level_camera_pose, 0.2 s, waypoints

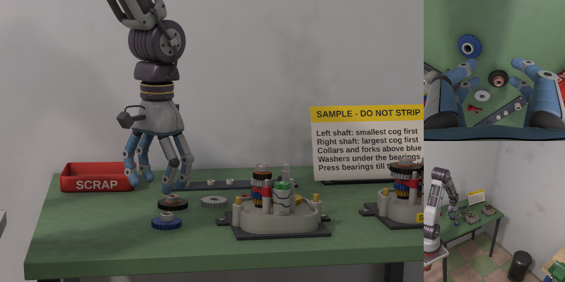R -97 341 1230, -1 100 0, -79 -1 62, 57, tips 19 -36 147, 18 36 147, -18 35 146, -18 -36 146. Camera 406, 0 21 98, 100 0 0
R476585558499600500421499562057t500500500i500500500m500500500r500500500

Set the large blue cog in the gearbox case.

R482588549500600500426500568056
